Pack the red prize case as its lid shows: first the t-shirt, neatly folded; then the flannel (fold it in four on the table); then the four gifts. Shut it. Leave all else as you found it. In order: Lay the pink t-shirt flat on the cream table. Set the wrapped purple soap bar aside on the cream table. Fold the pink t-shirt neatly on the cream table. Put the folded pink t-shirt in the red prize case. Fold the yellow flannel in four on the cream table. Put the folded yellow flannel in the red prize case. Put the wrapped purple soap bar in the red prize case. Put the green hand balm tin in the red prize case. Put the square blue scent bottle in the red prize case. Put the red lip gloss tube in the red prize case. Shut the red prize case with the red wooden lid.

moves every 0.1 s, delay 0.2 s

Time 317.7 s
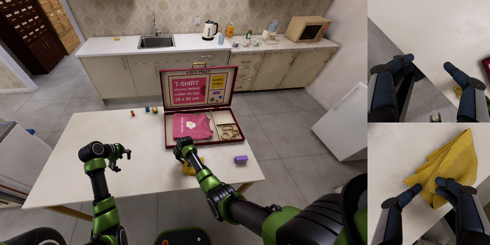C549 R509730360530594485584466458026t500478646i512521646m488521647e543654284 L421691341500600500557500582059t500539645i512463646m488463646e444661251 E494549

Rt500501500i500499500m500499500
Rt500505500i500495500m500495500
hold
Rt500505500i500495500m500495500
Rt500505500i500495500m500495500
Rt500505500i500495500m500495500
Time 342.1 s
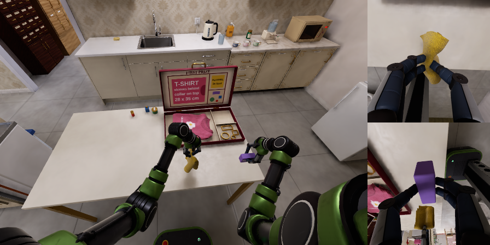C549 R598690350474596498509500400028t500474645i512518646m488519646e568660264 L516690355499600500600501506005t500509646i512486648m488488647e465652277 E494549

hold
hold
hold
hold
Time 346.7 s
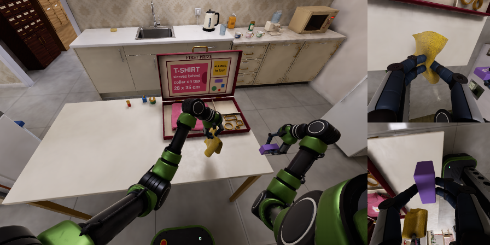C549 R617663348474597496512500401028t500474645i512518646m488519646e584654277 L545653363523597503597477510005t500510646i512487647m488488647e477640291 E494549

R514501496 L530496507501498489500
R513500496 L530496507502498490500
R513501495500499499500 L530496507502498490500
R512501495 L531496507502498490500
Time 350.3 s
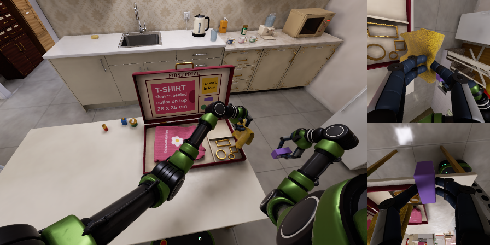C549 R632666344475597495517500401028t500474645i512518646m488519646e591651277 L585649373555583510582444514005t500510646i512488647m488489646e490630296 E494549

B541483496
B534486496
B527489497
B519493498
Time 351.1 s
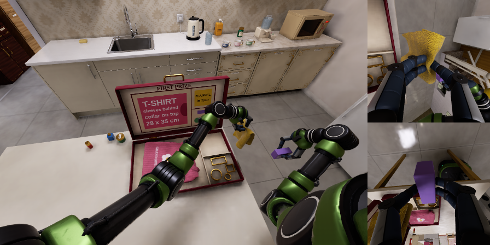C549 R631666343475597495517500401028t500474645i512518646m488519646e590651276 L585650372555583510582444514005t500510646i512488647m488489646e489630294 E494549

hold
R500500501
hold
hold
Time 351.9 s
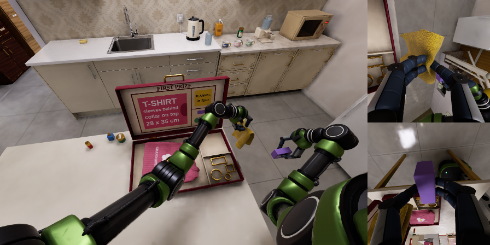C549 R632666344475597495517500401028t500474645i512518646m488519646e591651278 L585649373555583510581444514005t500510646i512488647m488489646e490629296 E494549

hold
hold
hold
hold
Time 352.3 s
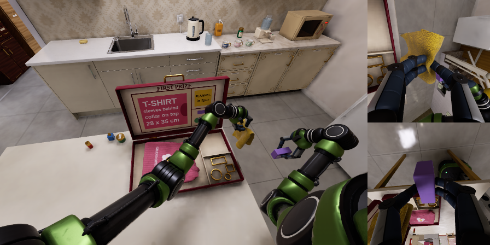C549 R632666344475597495517500401028t500473646i512518646m488518646e591651278 L585649373555583510582444514005t500510646i512488647m488489646e490629296 E494549

hold
L499503505500500499500
L500506511500501498500
L500509517501501497500
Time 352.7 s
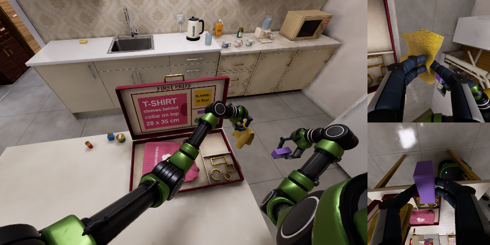C549 R632666344475597496517500401028t500473646i512518646m488518646e591651278 L585649373555583510581444514005t500510646i512488647m488489646e490630296 E494549

L500510519501501497500
L500511518501501496500
L499511516
L499511514500501497500
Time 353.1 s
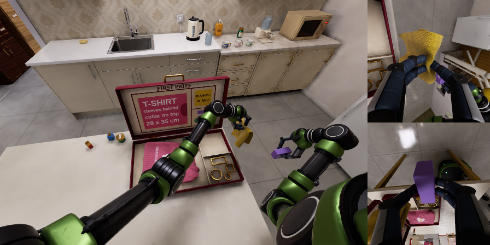C549 R632666344475597496517500401028t500473646i512518646m488518646e591651278 L585652377557581510580442513005t500510646i512488647m488489646e490627299 E494549

L498511512500500497500
L498511509
L498512507501500498500
L498512505
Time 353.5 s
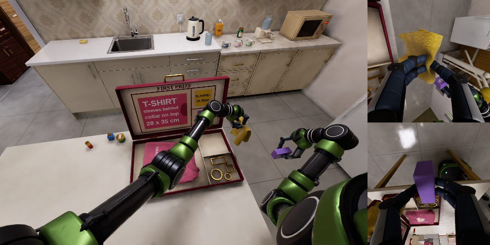C549 R632666344475597496517500401028t500473646i512518646m488518646e591651278 L585656382560580509579440512005t500510646i512488647m488489646e491622302 E494549

L497512503
L496513502
L496513501
L495513501
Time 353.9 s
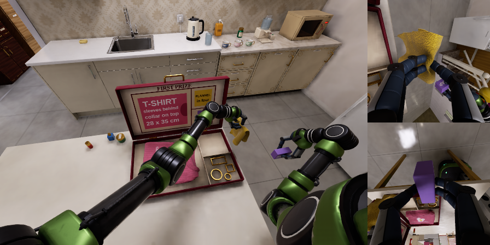C549 R632666344475597496517500401028t500473646i512518646m488518646e591651278 L585660385561579509578438512005t500510646i512488647m488489646e491620304 E494549

L495513500
L494512500
L493511499
L492510498
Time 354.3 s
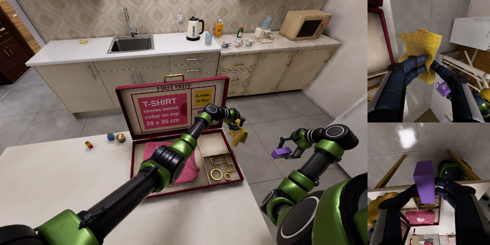C549 R632666344475597496517500401028t500473646i512518646m488518646e591651278 L584664386561579510578438512005t500510646i512488647m488489646e491618305 E494549

L492510497
L491509497500501501500
L489508497
L486507497
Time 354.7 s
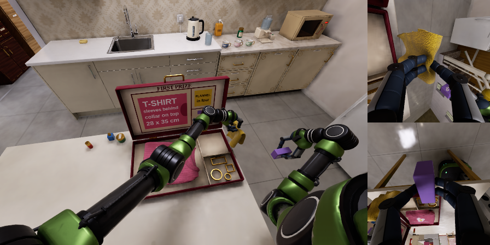C549 R632666344475597495517500401028t500473646i512518646m488518646e591651278 L583668386561579510578438512005t500510646i512488647m488489646e490619305 E494549

L484507496499500501500
L483507496
L482507496499500502500
L481507496500500502500
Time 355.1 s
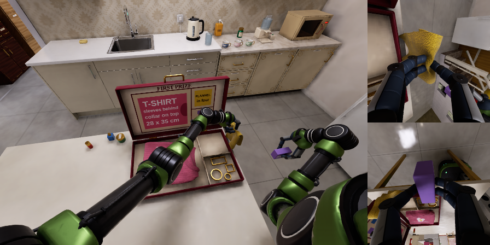C549 R632666344475597495517500401028t500473646i512518646m488518646e591651278 L579671385560579509579439511005t500510646i512488647m488489646e488621305 E494549

L481507496500500502500
L481508496500500502500
L480509496500500502500
L479509496500500502500
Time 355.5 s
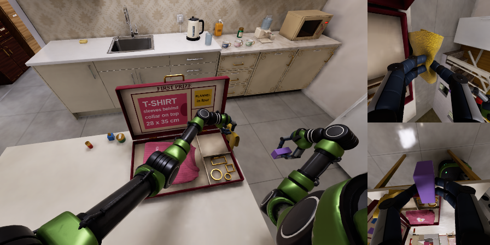C549 R632666344475597495517500401028t500473646i512518646m488518646e591651278 L574673385559581509580441512005t500510646i512488647m488489646e485625303 E494549

L478511495500500503500
L477511495
L477511495499500503500
L477512495499500503500
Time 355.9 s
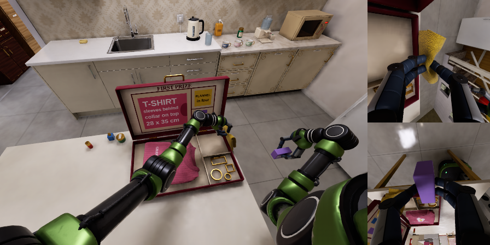C549 R632666344475597495517500401028t500473646i512518646m488518646e591651278 L568676384557582509581443512005t500510646i512488647m488489646e482629301 E494549

L477511496499500503500
L478512495500500503500
L480511496500500504500
L481512495500500505500
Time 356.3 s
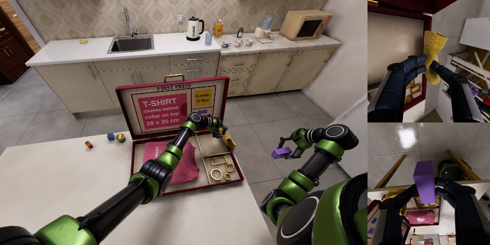C549 R632666344475597496517500401028t500473646i512518646m488518646e591651278 L562680383554584508583445513005t500510646i512488647m488489646e478633299 E494549

L481511496499500505500
L482511496499500506500
L482511496499500506500
L483511497499500506500
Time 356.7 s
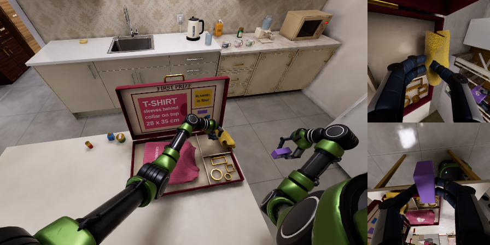C549 R632666344475597496517500401028t500473646i512518646m488518646e591651278 L556684382550586508585449513005t500510646i512487647m488489646e476636297 E494549

L483510497499500506500
L484510497499500505500
L485509496499500505500
L486509497499500506500
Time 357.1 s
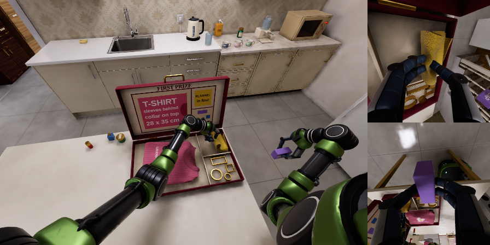C549 R632666344475597496517500401028t500473646i512518646m488518646e591651278 L551688381545589507588455513005t500510646i512487647m488489647e475637296 E494549

L487508497499500507500
L488507497499500508500
L489507497499500508500
L490506497499500509500
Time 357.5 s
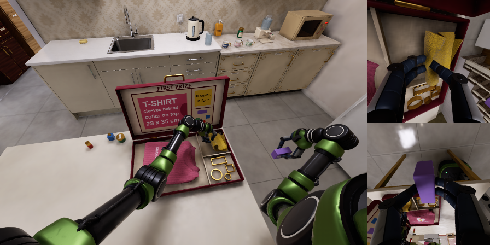C549 R632666344475597496517500401028t500473646i512518646m488518646e591651278 L547691381540592506591460514005t500509646i512487647m488488647e474638296 E494549

L490506498499500508500
L491505498499500508500
L491505498499500507500
L492504497499500507500
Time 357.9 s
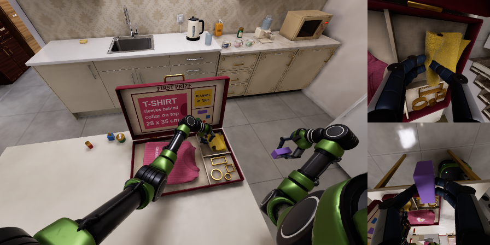C549 R632666344475597496517500401028t500473646i512518646m488518646e591651278 L543694380531595504594469514005t500509646i512487648m488488647e474637296 E494549

L493504498499500506500
L495502498500500505500
L496501498500500503500
hold
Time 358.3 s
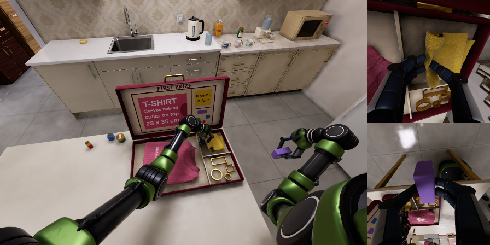C549 R632666344475597495517500401028t500473646i512518646m488518646e591651278 L541695380525597503596475514005t500509646i512487648m488488647e475637296 E494549

hold
L499499499
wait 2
Rt500508498i500493498 L497499499500500499500
L495498499500500498500
L493498499501500497500
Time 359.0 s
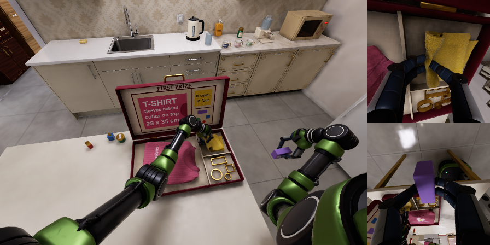C549 R632666344475597496517500401028t500473646i512518646m488518646e591651278 L540696380522597503596478515005t500509646i512487648m488488647e475637297 E494549

L493497498501500496500
L493497498501500496500
L493497498501500496500
L493498498501500496500
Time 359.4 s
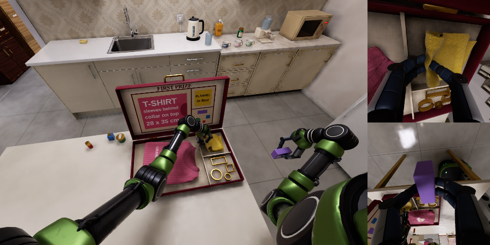C549 R632666344475597495517500401028t500473646i512518646m488519647e591651278 L539695380525597504596475514005t500509646i512487648m488488647e473638295 E494549

L493497498501500495500
L493498498500500495500
L493497498500500495500
L493497498
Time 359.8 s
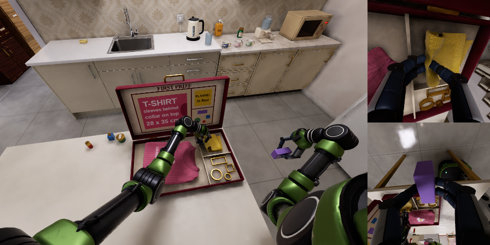C549 R632666344475597496517500401028t500473646i512518646m488519647e591651278 L537695380529596505595471514005t500509646i512487648m488488647e472640294 E494549

L493497498501500497500
L495497498
hold
hold
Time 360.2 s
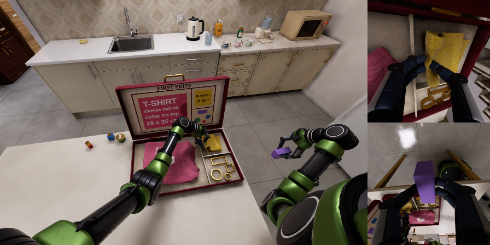C549 R632666344475597495517500401028t500473646i512518646m488519647e591651278 L536694379533594505593467514005t500509646i512487648m488488647e470641293 E494549

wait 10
Li500509496m500506497
L499498499500500501500t500498498i500503498m500501499
L499498499500500502500t500511500i500492499m500491500
L499497499t500519500i500486499m500485500
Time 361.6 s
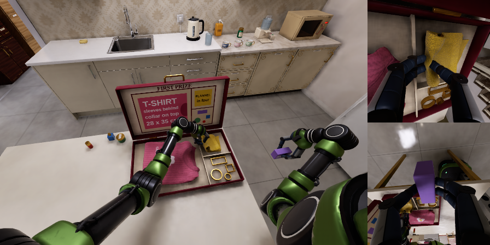C549 R632666344475597495517500401028t500473646i512518646m488519647e591651278 L535694379534594505593466514005t500509646i512487648m488488647e469642293 E494549

L500497499499500503500t500519500i500485500m500485500
L500496499499500503500i500490500m500490500
L500496499499500504500t500505500i500496500m500496500
L499496499500500504500t500501500
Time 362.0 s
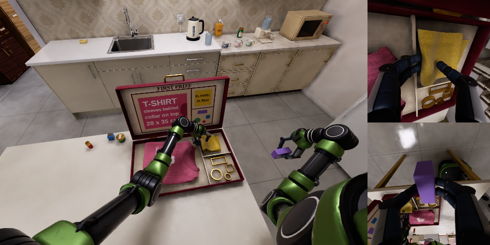C549 R632666344475597496517500401028t500473646i512518646m488519647e591651278 L535694379531595505594468514036t500527646i512474647m488474647e469641293 E494549

L499496499500500504500
L499496499500500504500
L498496499499500504500
L498496499499500504500
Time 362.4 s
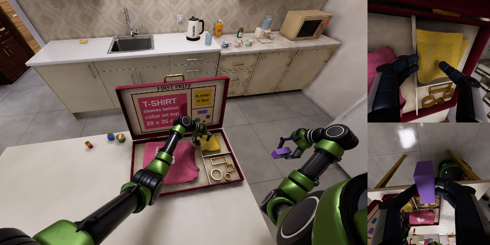C549 R632666344475597495517500401028t500473646i512518646m488519647e591651278 L535693379527596504595472514040t500530646i512472647m488472647e470641294 E494549

L497496498499500504500
L497497498
L496496498500500503500
L496496498
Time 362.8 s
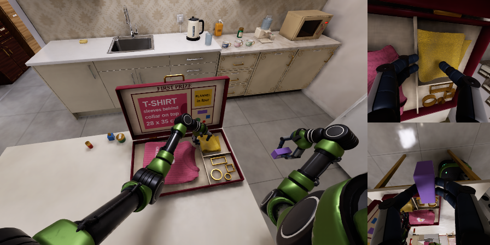C549 R632666344475597495517500401028t500473646i512518646m488519647e591651278 L534692379523597503596477515040t500529646i512472647m488472647e471640294 E494549

hold
L498498498500500501500
hold
L499499499
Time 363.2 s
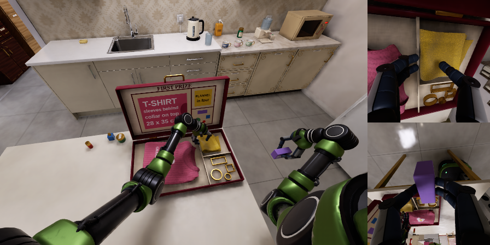C549 R632666344475597496517500401028t500473646i512518646m488519647e591651278 L534691379521598503597479515040t500529646i512472647m488472647e472640294 E494549

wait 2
L504497499500500502500
L509496498500500503500
L514495497499500506500
L515496497499500507500
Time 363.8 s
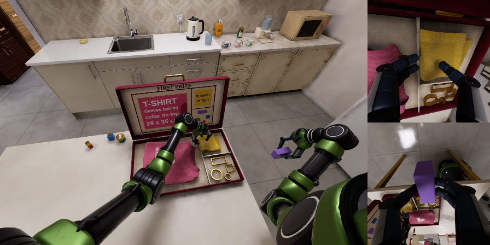C549 R632666344475597496517500401028t500473646i512518646m488519647e591651278 L534691379520598503597480515040t500529646i512472647m488472647e472640294 E494549

L515497498499500509500
L515499497499500509500
L516501498499500509500
L516503497499500509500
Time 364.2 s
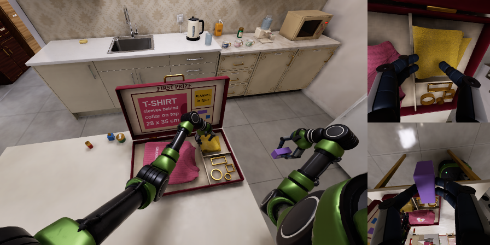C549 R632666344475597496517500401028t500473646i512518646m488519647e591651278 L538690378512599502598487515040t500529646i512472647m488472647e476637296 E494549

L514505497499500508500
L511507497499500507500
L507508498
L504509498
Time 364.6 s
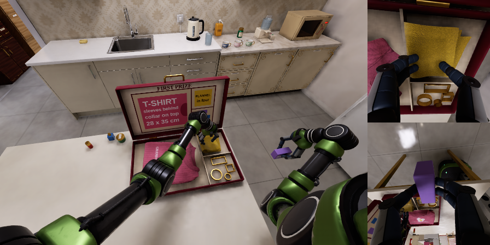C549 R632666344475597495517500401028t500473646i512518646m488519647e591651278 L543692378503600501599497515040t500529646i512472647m488472647e481632299 E494549

L502509499
L501509498
L501508499
L500507499
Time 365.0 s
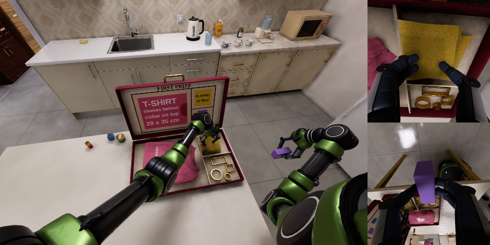C549 R632666344475597496517500401028t500473646i512518646m488519647e591651278 L545695378500600500599500515040t500529646i512472647m488472647e484629300 E494549

L500506499
L501506499
L501505499
L502504499
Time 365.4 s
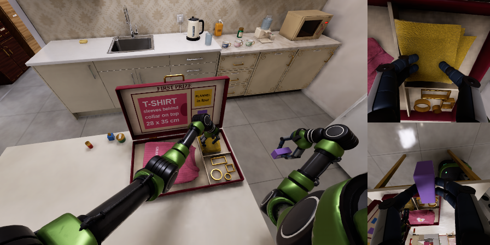C549 R632666344475597496517500401028t500473646i512518646m488519647e591651278 L545697378500600500599500515040t500529646i512472647m488472647e484628301 E494549

L502503499
L503502499
L503502499i500501500
L503502499
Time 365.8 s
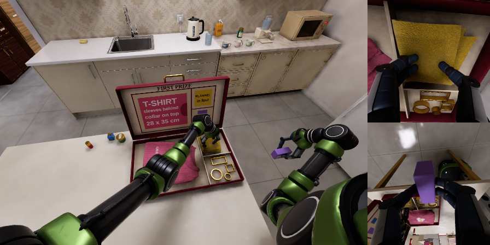C549 R632666344475597496517500401028t500473646i512518646m488519647e591651278 L546698378500600500599500515040t500529645i512472647m488472647e485627302 E494549

L504501499
L504501499m500502500
L504501498m500502499
L503501498
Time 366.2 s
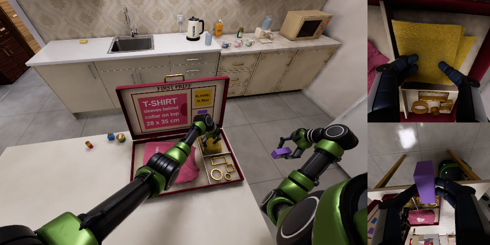C549 R632666344475597496517500401028t500473646i512518646m488519647e591651278 L547698379500600500599500515040t500528645i512472647m488471647e486626302 E494549

L502501498i500502499
hold
Lt500502500m500501500
Li500501500
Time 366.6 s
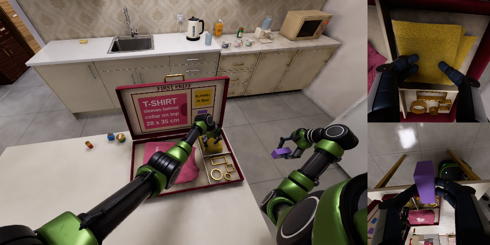C549 R632666344475597496517500401028t500473646i512518646m488519647e591651278 L548698379500600500599500515039t500528645i512473646m488472646e487624303 E494549

hold
L499501498m500501501
Li500501501
L499498498
L499495498
L499491498
L499488498t500501501i500501500
L498485498i500499500
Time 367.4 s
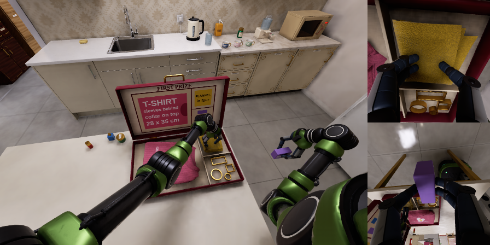C549 R632666344475597496517500401028t500473646i512518646m488519647e591651278 L548698379500600500599500515039t500529645i512473647m488473647e487624303 E494549

L498483498i500499500m500499500
L496481497t500499500
L494479496
L490477493
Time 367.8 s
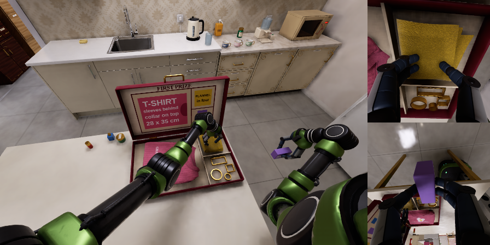C549 R632666344475597495517500401028t500473646i512518646m488519647e591651278 L548694378500600500599500515040t500530646i512473647m488473647e486626302 E494549

L486476490
L483473487
L481473486
L484478488
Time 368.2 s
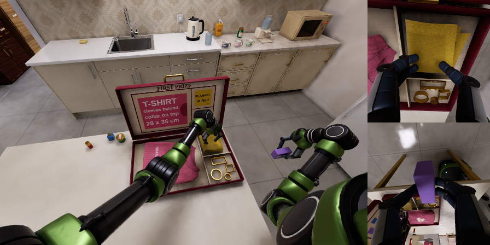C549 R632666344475597495517500401028t500473646i512518646m488519647e591651278 L546688377501600500599499515040t500529646i512472647m488472647e484630299 E494549

hold
hold
hold
hold
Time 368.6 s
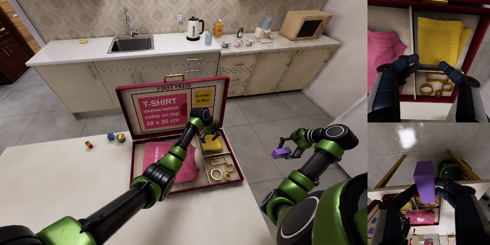C549 R632666344475597496517500401028t500473646i512518646m488519647e591651278 L542681374501600500599499515040t500529646i512472647m488472647e481635296 E494549

hold
R498498499 L496496495t500503500i500496500m500497500
R497499499 L493493491t500511500i500488500m500488500
R495499499 L489491487500499500500t500518500i500482500m500482500
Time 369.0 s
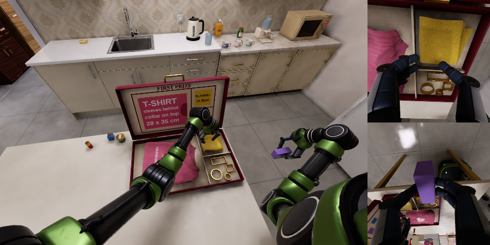C549 R632666344475597495517500401028t500473646i512518646m488519647e591651278 L541681373500600500599500515040t500529646i512472647m488472647e481635296 E494549

R494500499 L485490486500498500500
R492500499 L482491485500497500500
R490500499 L479491486500496500500
R488500500 L476492486500494500500
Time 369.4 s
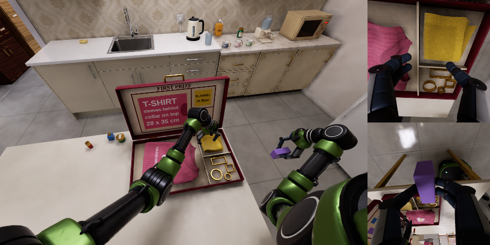C549 R631666344475597496517500401028t500473646i512518646m488519647e590652278 L538678370500600500599500516072t500546646i512456647m488456647e479638293 E494549

R486501500 L473491487500493500500
R485501500 L470492487500493500500
R484502500 L469492488500492500500
R482502500 L467493488499492501500
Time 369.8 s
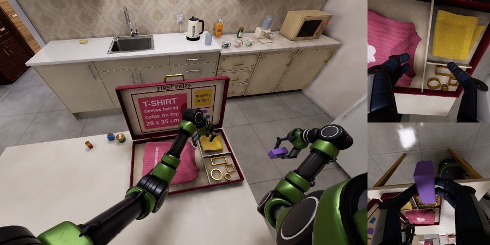C549 R627666344475597496517500401028t500473646i512518646m488519647e589653277 L532676367501600501598499522076t500547646i512454647m488454647e475642289 E494549

R482502500 L466493490500491500500
R481502500 L464494490499491500500
R480502500 L462495492500491500500
R477503500 L458495492500491500500
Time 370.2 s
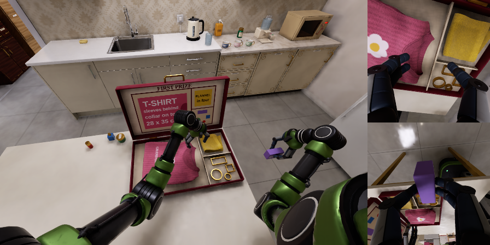C549 R623667344475597495517500401028t500473646i512518646m488519647e586654276 L522674364500600500595499530076t500547646i512454647m488454647e471647285 E494549

R474504501 L453496492500490501500
R470505501 L447496492500490501500
R466506502 L441496491500489501500
R462506502 L436496490500489500500
